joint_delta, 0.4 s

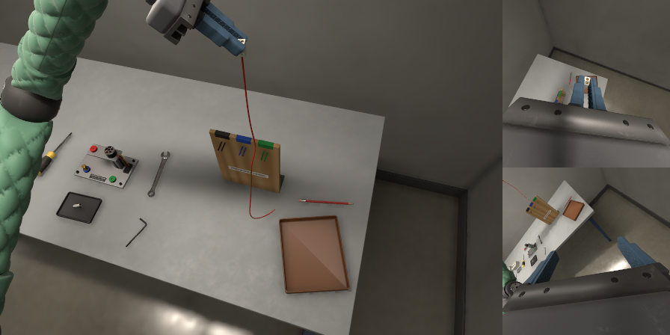R joints 84 43 -49 105 -72 75 15, 747 -86 438, 17 78 -60, 80 -46 -37, 110. L joints -8 110 53 81 -79 90 7, 626 722 692, 71 1 -71, 1 -100 0, 9. Torso joints 571. Camera 745 319 1038, -15 49 -86, 98 17 -7

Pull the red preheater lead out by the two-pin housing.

L451546530451564478446491
